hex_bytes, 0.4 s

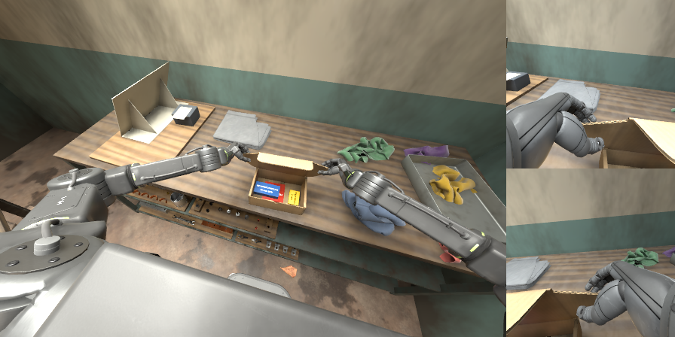R 265 510 387, -57 71 41, 58 0 81, 26, tips 12 20 105, 18 59 105, 4 59 105, -10 59 102, -23 61 92. L -22 511 452, 70 71 12, 16 0 -99, 26, tips 12 -20 105, 18 -58 106, 3 -59 106, -11 -59 102, -23 -61 92. Base. Head 15 53. Camera 1487, 0 80 60, 100 0 0

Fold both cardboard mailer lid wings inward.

800800800800800800D2D7FF8517FF8007B18008007B98068007B48008017C2800800800800800800800D6180C7AF7FF80085C8007FE84D7FE806823801800844800800800800800800
